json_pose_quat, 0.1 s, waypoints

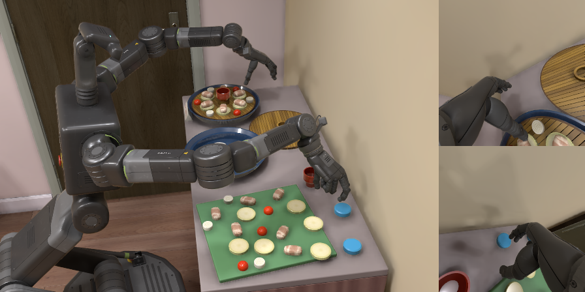R 670 -390 67, -1 1 -100, 55 -84 -1, 64, tips 15 7 124, 24 86 125, 7 86 125, -10 40 66, -21 39 59. L 705 252 117, 0 0 -100, -100 0 0, 96, tips 15 12 123, 21 -106 124, 4 -106 125, -13 -107 122, -28 -104 102. Base. Camera 54 -1394 1063, 22 78 -58, 95 -31 -5
{"right": {"position": [0.670, -0.390, 0.067], "rotation": [0.004, -0.958, -0.285, 0.004], "gripper": 0.064, "thumb": [0.015, 0.007, 0.124], "index": [0.024, 0.086, 0.125], "middle": [0.007, 0.086, 0.125], "ring": [-0.010, 0.040, 0.066], "little": [-0.021, 0.039, 0.059]}, "left": {"position": [0.705, 0.252, 0.117], "rotation": [0.001, 0.708, -0.706, -0.001], "gripper": 0.096, "thumb": [0.015, 0.012, 0.123], "index": [0.021, -0.106, 0.124], "middle": [0.004, -0.106, 0.125], "ring": [-0.013, -0.107, 0.122], "little": [-0.028, -0.104, 0.102]}, "base": [0.000, 0.000, 0.000]}

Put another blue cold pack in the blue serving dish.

{"right": {"position": [0.695, -0.417, 0.056], "rotation": [0.000, -0.961, -0.277, 0.001], "middle": [0.006, 0.086, 0.125], "ring": [-0.010, 0.041, 0.065]}}
